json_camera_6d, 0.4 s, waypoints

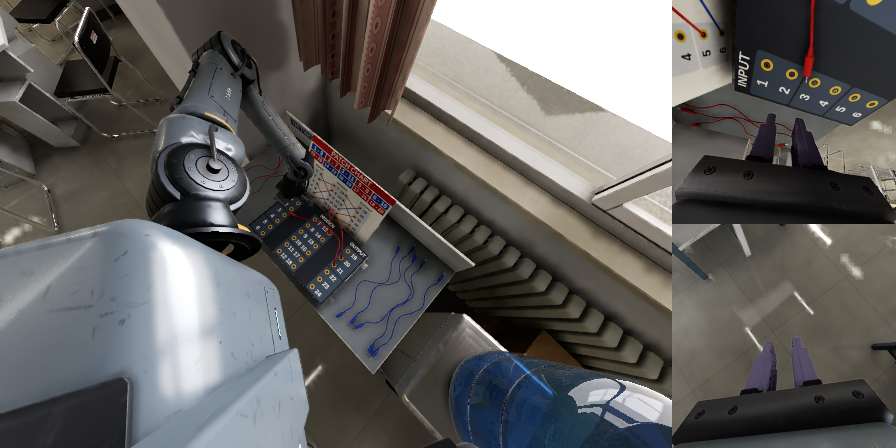R -430 471 810, -51 40 77, -29 -91 28, 24. L -214 -111 916, -37 8 93, -57 76 -29, 24. Base. Head 74 69. Camera 1746, 0 -36 -93
{"right": {"position": [-0.430, 0.471, 0.810], "rotation": [-0.812, 0.077, -0.578, -0.288, -0.915, 0.283], "gripper": 0.024}, "left": {"position": [-0.214, -0.111, 0.916], "rotation": [0.731, 0.640, 0.236, -0.574, 0.764, -0.294], "gripper": 0.024}, "base": [0.000, 0.000, 0.000], "head": [1.293, 1.199]}

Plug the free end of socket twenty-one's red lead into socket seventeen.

{"right": {"position": [-0.430, 0.471, 0.810], "rotation": [-0.812, 0.077, -0.578, -0.288, -0.915, 0.283], "gripper": 0.024}, "left": {"position": [-0.189, -0.062, 0.925], "rotation": [0.807, 0.508, 0.301, -0.410, 0.849, -0.334], "gripper": 0.024}, "base": [0.000, 0.000, 0.000], "head": [1.293, 1.199]}
